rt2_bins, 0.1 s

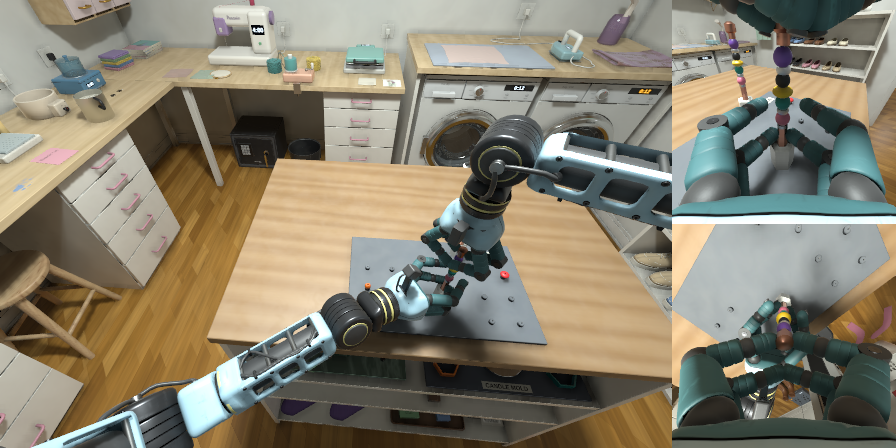R 454 -169 151, -1 0 -100, -68 -73 0, 9, tips 19 -12 107, 19 13 108, -19 4 107, -19 -5 107. L 466 -180 82, 50 -86 -11, -87 -50 0, 32, tips 19 24 131, 19 -24 131, -19 -13 129, -19 9 128. Base. Camera 135 6 562, 69 6 -72, 9 -100 0

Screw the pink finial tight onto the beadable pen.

0 131 128 129 128 128 83 255 128 128 128 128 128 128 128 128 128 128 128 128 128 128 128 128 128 128 183 128 128 128 128 128 128 128 128 128 128 128 128 128 128 128
